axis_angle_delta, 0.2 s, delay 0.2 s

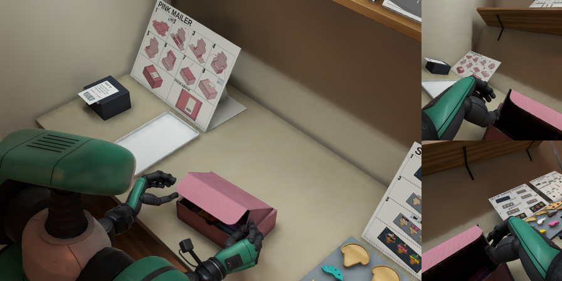R 485 -105 109, 86 44 -26, 50 -77 40, 3, tips 15 37 124, 22 58 127, 4 51 124, -12 47 121, -28 50 110. L 449 125 120, 85 -45 -29, -53 -74 -40, 25, tips 15 -27 125, 21 -67 124, 4 -67 125, -13 -67 121, -27 -69 109. Base. Camera -252 -645 1250, 55 49 -68, 67 -74 0

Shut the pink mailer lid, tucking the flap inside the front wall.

right position: 0.0 0.1 -0.2; rotation: -0.71 0.56 0.43 0.6; gripper: 0.0; thumb: -0.4 0.9 -0.3; index: -0.1 -1.1 -0.4; middle: 0.0 0.0 0.0; ring: 0.0 0.0 0.0; little: 0.0 0.0 0.0
left position: 4.1 3.8 3.3; rotation: 0.79 0.41 -0.46 15.5; gripper: 3.0; thumb: 0.0 0.2 0.0; index: 0.0 -0.2 0.1; middle: 0.0 -0.3 0.0; ring: 0.0 -0.3 0.0; little: -0.1 -0.2 0.0
base: 0.0 0.0 0.0
